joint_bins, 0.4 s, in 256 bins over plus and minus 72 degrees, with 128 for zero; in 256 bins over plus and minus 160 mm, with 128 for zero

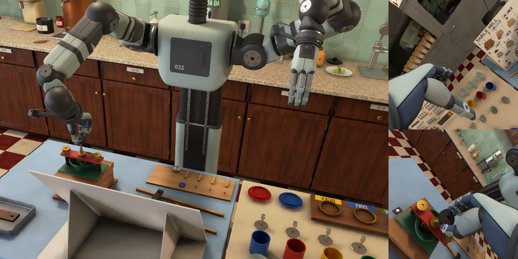R joints 119 -2 -19 72 -54 -82 -145, 465 -249 207, -1 -1 -100, -100 -8 1, 29, tips 12 18 104, 20 61 105, 5 60 105, -8 36 47. L joints 170 61 47 110 79 -17 -47, 438 344 445, 0 0 -100, -100 0 0, 81, tips 13 10 103, 18 -89 104, 3 -89 105, -11 -90 102. Torso joints 814. Base. Camera 1241 282 776, -84 -19 -51, -25 97 6

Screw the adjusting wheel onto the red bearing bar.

127 115 122 130 132 132 133 44 128 128 128 128 128 128 128 128 128 128 128 128 128 128 128 128 128 128 128 255 128 128 128 128 128 128 128 128 128 128 128 128 128 128 128 128
